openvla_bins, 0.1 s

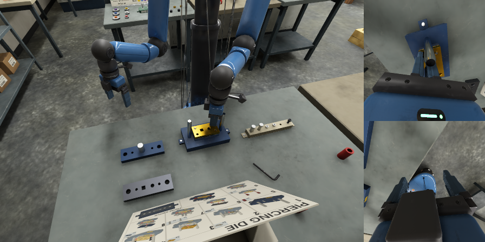R -280 -96 773, -1 68 73, -86 -38 34, 94. L 133 3 730, 2 64 77, -21 75 -62, 11. Base. Camera 645, -3 -64 -77

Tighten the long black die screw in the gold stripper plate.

128 128 128 128 128 128 255 128 128 128 128 153 158 0 128 128 128
